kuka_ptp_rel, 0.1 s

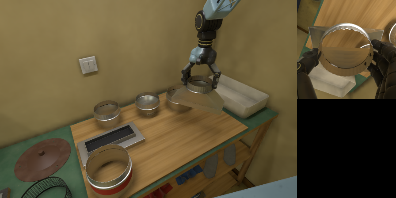R joints 14 34 10 103 -8 45 -47, 716 -68 294, -1 0 -100, 68 74 -1, 117, tips 0 -72 176, 30 62 178, 0 68 179, -30 59 178. Torso joints 688. Camera 43 321 709, 81 -15 -57, -21 -98 -4

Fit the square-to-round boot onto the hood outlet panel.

PTP_REL {A1 -1.72, A2 0.16, A3 0.63, A4 0.13, A5 -1.16, A6 0.01, A7 -0.44}
GRIP(101.6)
